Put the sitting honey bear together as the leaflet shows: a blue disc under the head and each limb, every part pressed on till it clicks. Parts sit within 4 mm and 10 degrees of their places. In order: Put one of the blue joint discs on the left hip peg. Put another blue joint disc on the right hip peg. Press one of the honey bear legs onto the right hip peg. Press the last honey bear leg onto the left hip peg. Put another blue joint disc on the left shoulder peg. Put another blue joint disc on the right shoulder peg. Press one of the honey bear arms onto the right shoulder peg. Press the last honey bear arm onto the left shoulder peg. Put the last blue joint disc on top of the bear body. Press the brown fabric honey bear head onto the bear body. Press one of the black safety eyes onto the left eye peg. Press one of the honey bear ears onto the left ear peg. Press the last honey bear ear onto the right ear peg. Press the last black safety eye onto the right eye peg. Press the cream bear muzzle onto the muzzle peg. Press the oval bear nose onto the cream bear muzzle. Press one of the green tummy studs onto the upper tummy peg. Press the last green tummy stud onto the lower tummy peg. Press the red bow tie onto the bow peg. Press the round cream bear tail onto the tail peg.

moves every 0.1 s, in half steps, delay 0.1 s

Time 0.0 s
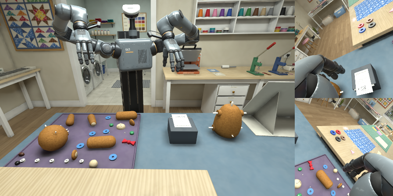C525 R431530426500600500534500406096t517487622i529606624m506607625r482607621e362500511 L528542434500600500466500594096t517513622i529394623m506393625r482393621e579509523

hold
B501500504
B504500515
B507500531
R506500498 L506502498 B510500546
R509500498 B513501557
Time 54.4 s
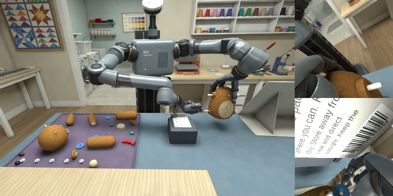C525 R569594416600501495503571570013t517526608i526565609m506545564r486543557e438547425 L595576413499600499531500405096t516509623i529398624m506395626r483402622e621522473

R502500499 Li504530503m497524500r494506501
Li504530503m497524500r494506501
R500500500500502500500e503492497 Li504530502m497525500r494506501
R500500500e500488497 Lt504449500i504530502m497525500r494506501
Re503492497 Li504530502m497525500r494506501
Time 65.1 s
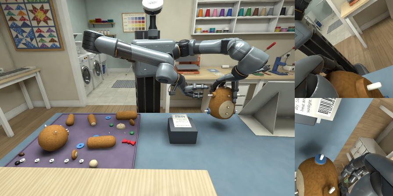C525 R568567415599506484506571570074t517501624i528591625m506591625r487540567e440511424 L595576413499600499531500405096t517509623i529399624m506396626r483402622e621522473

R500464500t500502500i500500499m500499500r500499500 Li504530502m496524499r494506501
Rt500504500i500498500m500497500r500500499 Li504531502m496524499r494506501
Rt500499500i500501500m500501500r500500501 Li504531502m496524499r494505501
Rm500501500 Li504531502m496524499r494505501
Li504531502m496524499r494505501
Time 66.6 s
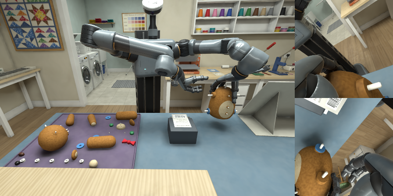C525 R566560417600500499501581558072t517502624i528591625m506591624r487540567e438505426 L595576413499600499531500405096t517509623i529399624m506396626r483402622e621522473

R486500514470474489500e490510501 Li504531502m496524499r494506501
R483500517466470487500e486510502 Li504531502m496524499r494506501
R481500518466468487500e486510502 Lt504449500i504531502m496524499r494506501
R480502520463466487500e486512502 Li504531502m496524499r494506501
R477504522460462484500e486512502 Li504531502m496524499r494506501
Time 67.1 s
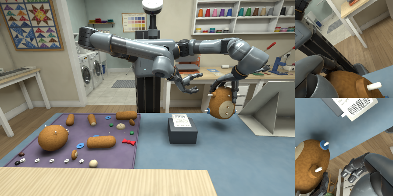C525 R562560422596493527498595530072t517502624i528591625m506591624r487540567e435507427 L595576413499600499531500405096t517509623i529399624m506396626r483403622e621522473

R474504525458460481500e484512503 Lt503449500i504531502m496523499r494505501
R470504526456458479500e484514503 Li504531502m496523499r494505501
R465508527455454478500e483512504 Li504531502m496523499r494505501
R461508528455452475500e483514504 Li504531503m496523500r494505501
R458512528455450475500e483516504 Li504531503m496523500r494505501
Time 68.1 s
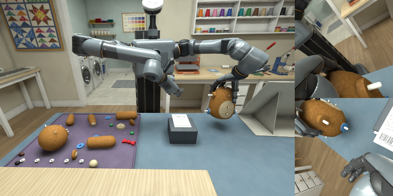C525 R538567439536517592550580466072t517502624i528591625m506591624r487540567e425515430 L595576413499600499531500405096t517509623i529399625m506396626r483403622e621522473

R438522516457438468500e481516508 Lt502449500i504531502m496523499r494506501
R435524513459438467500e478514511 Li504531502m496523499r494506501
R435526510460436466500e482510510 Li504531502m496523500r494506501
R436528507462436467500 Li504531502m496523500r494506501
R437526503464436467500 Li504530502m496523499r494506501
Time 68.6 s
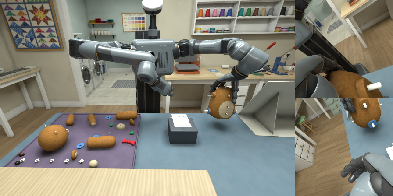C525 R519575442492550586587545481072t517502624i528591625m506591624r487540567e419518432 L595576413499600499531500405096t517509623i529399624m506396626r483403622e621522473

R436526499467436468500 Li504530502m496524499r494506501
R438526498470434468500 Li504531502m496524499r494506501
R440524494471436469500e483506511 Li504531502m496523499r494506501
R444522493474438470500e488498510 Li504531502m496523499r494506501
R445522491477438470500e488502510 Li504531502m496523499r494506501
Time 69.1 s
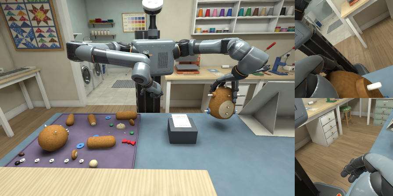C525 R501583440470579553594517528072t517502624i528591625m506591624r487540567e413522436 L595576413499600499531500405096t517509623i529399624m506396626r483403622e621522473

R450520490480438473500 Li504531502m496523499r494506501
R453518488482440473500 Li504531502m496523500r494506501
R456516488485444473500 Li504531502m496523500r494506501
R460514490486446475500 Li504531502m496523499r494505501
R464512489489448478500 Li504531502m496524499r494505501
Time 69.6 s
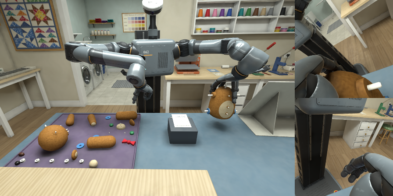C525 R488589436473594521568503573072t517502624i528591625m506591624r487540567e409523440 L595576413499600499531500405096t517509623i529399624m506396626r483402622e621522473

R468512490490450479500 Li504531502m496524499r494505501
R471508491493454480500 Li504531502m496523500r494505501
R472508492496458483500 Li504531502m496523500r494505501
R475506495496462485500 Li504531502m496523499r494505501
R479506497496466485500 Li504531502m496524499r494505501
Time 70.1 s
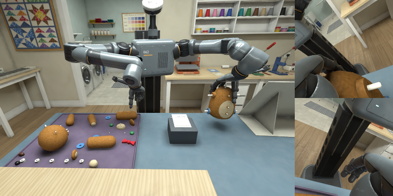C525 R480592433486599505530500595072t517502624i528591625m506591624r487540567e406524442 L595576413499600499531500405096t517509623i529399624m506396626r483402622e621522473

R482504497497468487500 Li504531502m496524499r494505500
R483504496498472488500 Li504531502m496524499r494505500
R486502496499478490500 Li504531502m496524499r494505501
R489502499499482493500 Li504531502m496524499r494506501
R492502499499486496500 Lt503449500i504531502m496524499r494506501
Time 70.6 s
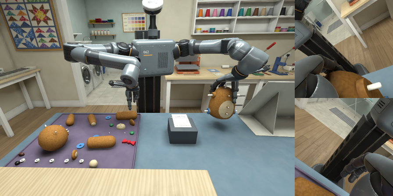C525 R476593432498600500504500600072t517502624i528591625m506591624r487540567e404524444 L595576413499600499531500405096t517509623i529399624m506396626r483402622e621522473

R494500500500490497500 Li504531502m496524499r494505501
R497500500500494497500 Li504531502m496523499r494505501
R498500501 Li504531502m496523499r494505501
Li504531502m496524499r494505501
Li504531502m496524500r494505501
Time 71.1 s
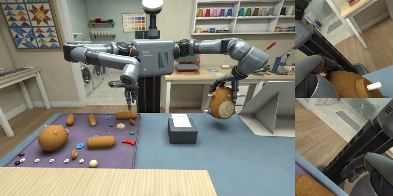C525 R475594432500600500497500600072t517502624i528591625m506591624r487540567e404524445 L595576413499600499531500405096t517509623i529399624m506396626r483402622e621522473

Li504531502m496524499r494505501
Li504531502m496524499r494505500
Li504531502m496523499r494505500
Li504531502m496523499r494505501
L504508507500502500500i504531502m496524499r494506501
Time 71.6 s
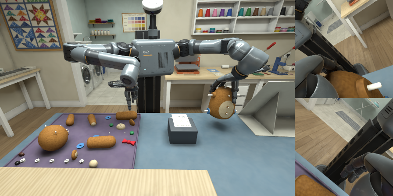C525 R475594432500600500497500600072t517502624i528591625m506591624r487540567e404524445 L595576413499600499531500405096t517509623i529399624m506396626r483402622e621522473

L513528515500506500500i504531502m496524500r494506501e508500509
L525544529494510505500i504531502m496524500r494505501
L536552543479512512500i504531502m496524499r494505501
L540542550467514520500i504531502m496524499r494505501
L536516548458514525500i504531502m496524499r494505501
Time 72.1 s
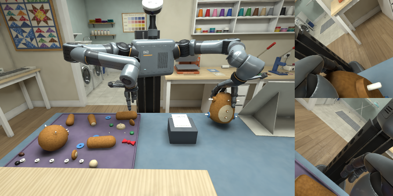C525 R475594432500600500497500600072t517502624i528591625m506591624r487540567e404524445 L601587420492599490524492403096t517509623i529399624m506396626r483402622e627523481

L524502535461510525500i504531502m496524499r494505501
L514508522473506518500i504531502m496524499r494505501
L508510509487504509500i504531502m496524499r494505500
L504504502495502504500i504531502m496524499r494505500
Li504531502m496524499r494505500
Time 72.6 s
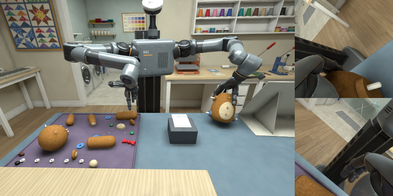C525 R475593432500600500497500600072t517502624i528591625m506591624r487540567e404524445 L606590426475591466520471406096t517509623i529398624m506396626r483402622e635521503

Lt504449500i504531502m496524499r494506501
Li504531503m496524500r494506501
Li504531503m496524500r494506501
Li504531503m496524500r494506501
R501504502 Lt502449500i504531502m496524499r494506501
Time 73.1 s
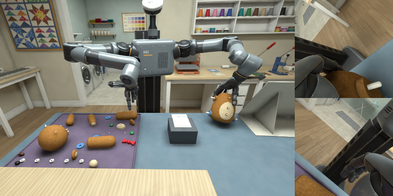C525 R475594432500600500497500600072t517502624i528591625m506591624r487540567e404524445 L606590426475591466520471406096t518509623i529398624m506396626r483403622e636521503

R505524506500498500500 Li504531502m496524499r494506501
R508548509500496500500 Li504531502m496524500r494505501
R505562506 L498498501i504531502m496523500r494505501
R503560503 Li504531503m496523500r494505501
R501546502 Li504531503m496524500r494505501
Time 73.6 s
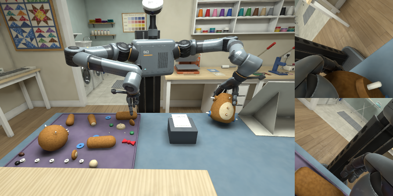C525 R476604433500600500496500600072t517502624i528591625m506591624r487540567e405529443 L606590426475591466520471406096t518509623i529398624m506396626r483403622e636521503

R498528501 Li504531503m496524500r494505501
R498514501 Li504531502m496524499r494505501
Li504531502m496524499r494505500
Li504531503m496524500r494505500
Lt501449500i504531503m496524500r494505500
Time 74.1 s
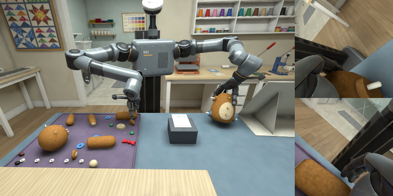C525 R477610433500600500495500600072t517502624i528591625m506591624r487540567e406533442 L606590426475591466520471406096t518509623i529398624m506396626r483403622e636521503

Li504531503m496524500r494506501
Rt500501500i500497500m500497500 Li504531502m496524499r494506501
R500496500t500503500i500495500m500495500 Li504531502m496524499r494506501
R500494500i500495500m500495500 Li504531502m496524499r494506501
Rt500503500i500495500m500495500 Li504531502m496524499r494506501
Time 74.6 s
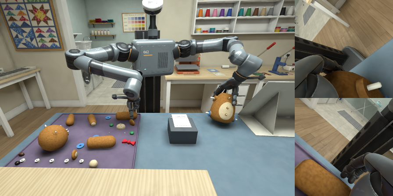C525 R477610433500600500495500600067t517504624i527587625m506588624r487540567e406533442 L606590426475591466520471406096t517509623i529398624m506395626r483402622e636521503

Rt500503500i500495500m500495500 Li504531502m496524499r494506501
Rt500503500i500495500m500495500 Li504531502m496524499r494506501
Rt500503500i500495500m500495500 Li504531502m496524499r494506501
Rt500503500i500495500m500495500 Li504531503m496524500r494506501
Rt500503500i500495500m500495500 Lt503449500i504531503m496524500r494506501
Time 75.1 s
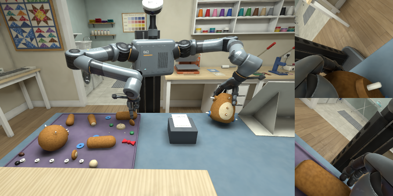C525 R477609433500600500495500600056t517508624i527580625m506580625r487540567e406532442 L606590426475591466520471406096t517509623i529398624m506396626r483402622e636521503

Rt500504500i500495500m500495500 Li504531502m496524499r494506501
Ri500495500m500495500 Li504531502m496524499r494506501
Rt500499500i500499500m500495500 Li504531502m496524499r494506501
Rm500495500 Li504531502m496524499r494506501
Rt500509499i500495499m500497499r500500499 Li504531502m496524499r494505501
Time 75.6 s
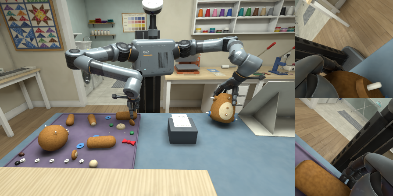C525 R477609433500600500495500600049t517509624i526575625m506573625r487540567e406532442 L606590426475591466520471406096t517509623i529398624m506396626r483402622e636521503

Rt502530495i499486497m500489496r500500497 Li504531502m496524499r494505501
R498496501t504547486i498478494m500482492 Li504531503m496524500r494505501
R500470500498498501500t505550483i498475493m500478491r500500497 Li504531503m496524500r494505501
R504440499497496500500t506550482i498473492m500475490r500500497 Li504531502m496524499r494505501
R513410494495494497500i498472491m500473489r500500497 Li504531502m496524499r494505501
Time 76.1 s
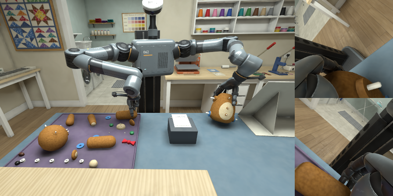C525 R477605433500600499494501600041t515515623i526573624m506573624r487540564e406531442 L606590426475591466520471406096t517509623i529398624m506395626r483402622e636521503

R524390488489488493500t507548482r500500497e506450498 Li504531502m496524499r494505501
R542388475481480490500t508549481i498473491r500500497 Li504531502m496524499r494505500
R558402464477476488500 Li504531502m496524499r494505500
R575416455474472485500r500501497 Li504531502m496524499r494505501
R586430450470470483500 Li504531503m496524500r494506501
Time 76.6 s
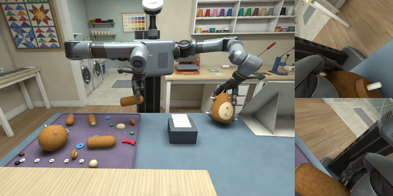C525 R488577425510598484479518596040t515515624i526571624m506572625r487540559e409521440 L606590426475591466520471406096t517509623i529398624m506395626r483402622e636521503

R594446449466466482500 Li504531503m496524500r494506501
R599458450463464479500r500501499e563496460 Li504531502m496524499r494505501
R602472453461460476500e558500466 Li504531502m496524499r494505501
R603486460458456475500e550506473 Li504531502m496524499r494505501
R596502474455456475500 Li504531502m496524499r494505501
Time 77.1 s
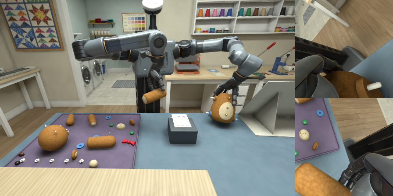C525 R516565410537584461456553572040t515515624i526572624m506572625r487542557e425520428 L606590426475591466520471406096t517509623i529398624m506395626r483402622e636521503

R585516488454456474500 Li504531502m496524499r494505501
R572530507454454474500 Li504531502m496524499r494505501
R562542524454454474500 Li504531502m496524499r494505500
R552556540454454474500t509549480r500501499 Li504531502m496524499r494505500
R547568552454454474500t505536482i498478493m500479492 Li504531502m496524499r494505500
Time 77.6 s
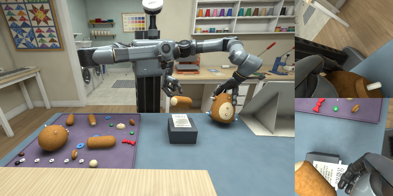C525 R539571410572553455451585522000t519546616i524555620m506553617r487542557e431527425 L606590426475591466520471406096t517509623i529398624m506395626r483402622e636521503

R545584559457454474500t503519491i499482495m500491499 Li504531503m496524500r494506501
R544592557461456476500t498482509i501509504m500513509r500497511 Li504531503m496524500r494506501
R526562540476472484500t498487508i500504502m500509508 Lt504449500i504531502m496524499r494506501
R507522518t498490507i500500502m500506507 Li504531502m496524499r494506501
Rt499500502i500497500m500499502 Li504531502m496524499r494506501
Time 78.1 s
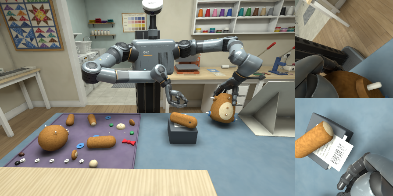C525 R550588422592526470467592479004t517537622i525560624m506555623r487540566e430547428 L606590426475591466520471406096t517509623i529398624m506396626r483402622e636521503

Rt500504501i500495500m500496501 Lt503449500i504531502m496524499r494506501
R498500501t500505500i499494500 Li504531503m496524500r494505501
R500498500t500504500m500498500 Li504531503m496524500r494505501
Rt501508497i500496498m500496497r500500499 Li504531503m496524500r494505501
R497494500506508500500t500501499i500503499m500502499 Lt502449500i504531502m496524499r494505501
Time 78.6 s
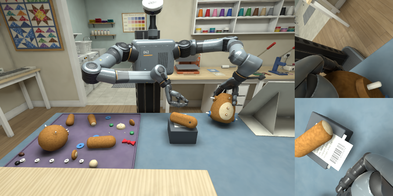C525 R550588422592525470468592479000t517541624i524553625m506551625r487540567e429547428 L606590426475591466520471406096t518509623i529398624m506396626r483402622e636521503

R494488500514520498500t500482501i501516501m500520502 Li504531502m496524499r494505501
R493484495527534498500t500465501i503533501m500532502 Li504531502m496524499r494505501
R489484491536544499500t500464500i503528501m500533500r500500501 Li504531503m496524500r494505500
R487486488538548499500i502522499m500523499 Li504531503m496524500r494505500
R486488486540550498500m500512499 Li504531503m496524500r494505500
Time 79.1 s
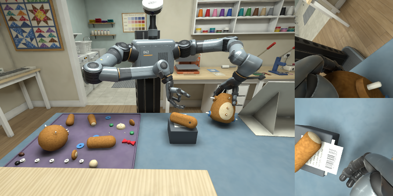C525 R547585420581533452467594510058t517509624i527584626m506584626r487540567e432547427 L606590426475591466520471406096t518509623i529398624m506395626r483402622e636521503

R486488483540552498500 Li504531502m496524499r494506501
R484490482540552498500m500501499 Li504531502m496524499r494506501
R483490480540550498500 Li504531502m496524499r494506501
R483492480540550498500 Li504531503m496524500r494506501
R482494479540550498500 Li504531503m496524500r494506501
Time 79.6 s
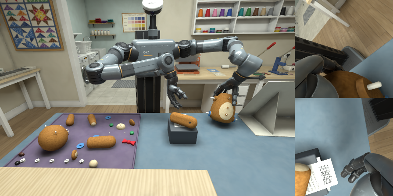C525 R542583414554554435486582556072t517503624i528591625m506591624r487540567e436547426 L606590426475591466520471406096t517509623i529398624m506396626r483402622e636521503

R483494477540550498500 Li504531503m496524500r494506501
R483496477541550499500 Li504531502m496524499r494506501
R483496477540552498500 Lt501449500i504531502m496524499r494506501
R482496476540552498500 Li504531502m496524499r494506501
R481498474540550498500 Li504531503m496524500r494505501
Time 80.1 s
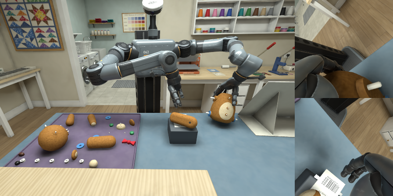C525 R537583408524578442524554581072t517503624i528591625m506591624r487540567e438549426 L606590426475591466520471406096t517509623i529398624m506396626r483402622e636521503

R482502473541550496500 Li504531502m496524499r494505501
R482504473540550498500 Li504531502m496524499r494506501
R484504475540550498500 Li504531502m496524499r494506501
R482506476540552498500 Lt503449500i504531502m496524499r494505501
R482512476540550498500 Li504531502m496524499r494505501
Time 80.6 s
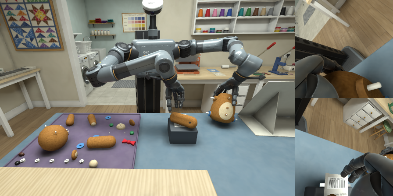C525 R531584402504595470564520574072t517503624i528591625m506591624r487540567e436551427 L606590426475591466520471406095t516509623i529398624m506395626r483402622e636521503

R483516477537548497500 Li504531502m496524499r494505501
R487518482531540497500 Li504531502m496524499r494505501
R491520489523530499500 Li504531502m495524499r494505501
R495516494513518500500 Li504531502m495524499r494505501
Li504531502m495524499r494505501
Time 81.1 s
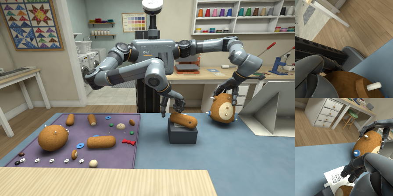C525 R527589398500600499588501548072t517503624i528591625m506591624r487540567e434556429 L606590426475591466520471406095t516509623i529398624m506395626r483402622e636521503

Li504531502m495524499r494505500
Li504531502m495524499r494505500
Rt500501500m500499500 Li504531502m495524499r494505500
R506484500497494503500t500502500i500501500 Lt504449500i504531502m495524499r494506501
R516462500494488508500t500511500i500497500m500495500r500500498 Li504531502m495524499r494507501
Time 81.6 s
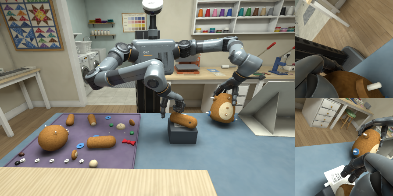C525 R527589398500600500588500548071t517503624i528591625m506590624r487540567e434556430 L606590426475591466520471406096t516509623i529398624m506395626r483402622e636521503

R537446495487476516500t500501500i500498499m500499500r500501500 Li504531502m495524499r494506501
R562438489480464522500 Li504531502m495524499r494506501
R575448486475458526500r500500501 Li504531503m495524500r494506501
R575466486474458528500 Li504531503m495523500r494506501
R556490489480466522500 Li504531502m495523499r494506501
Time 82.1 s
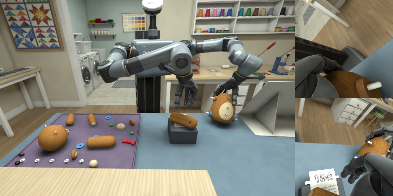C525 R541576394484597481568525569068t517505624i527589624m506589624r487540567e454544421 L606590426475591466520471406096t517509623i529398624m506396626r483402622e636521503

R535510494486476514500 Li504531502m495524499r494506501
R513516497491488508500 Li504531502m495524499r494505501
R502506499496496501500 Li504531502m495524499r494505501
R498500501 Lt502449500i504531502m495523499r494505501
Li504531502m495523499r494505501
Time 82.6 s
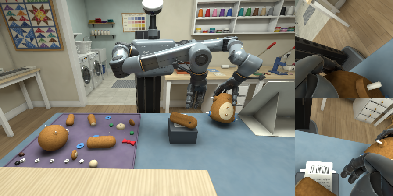C525 R548577392478593470553537576068t517504624i527589624m506589624r487540567e469538421 L606590426475591466520471406096t517509623i529398624m506396626r483402622e636521503

Li504531503m495524500r494505501
R497512497 Li504531503m495524500r494505500
R494530492500498500500 Li504531502m495524499r494505500
R491544489500496500500 Li504531502m495524499r494505501
R490548488 Li504531502m495524499r494506501
